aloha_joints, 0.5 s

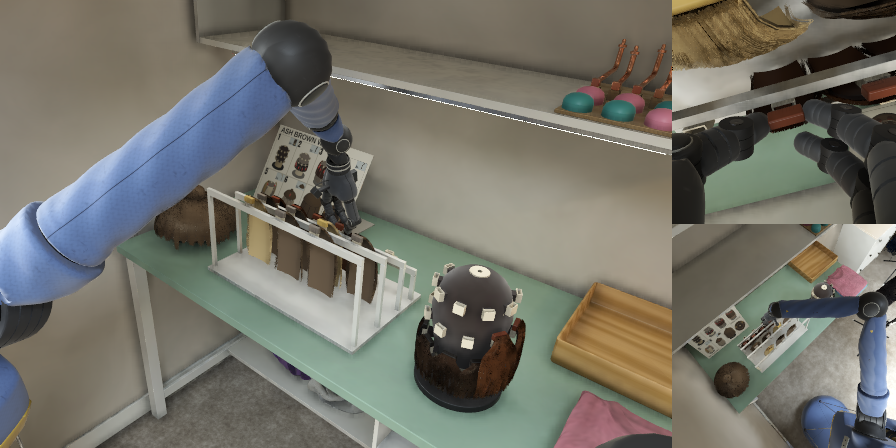R joints -25 134 2 96 -45 24 84, 765 -695 185, 23 -9 -97, 76 64 12, 23, tips 0 -23 176, 15 25 178, -15 20 177. Torso joints 508. Base. Camera -482 -799 850, 88 9 -47, 12 -99 5
[-0.445, 2.335, 0.034, 1.669, -0.782, 0.414, 1.463, 0.15, 0.000, -0.023, 0.176, 0.015, 0.025, 0.178, -0.015, 0.020, 0.177, 0.508, 0.000, 0.000, 0.000]

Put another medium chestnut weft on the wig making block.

[-0.366, 2.357, 0.041, 1.655, -0.859, 0.431, 1.352, 0.05, 0.000, -0.019, 0.176, 0.015, 0.020, 0.177, -0.015, 0.020, 0.177, 0.508, 0.000, 0.000, 0.000]
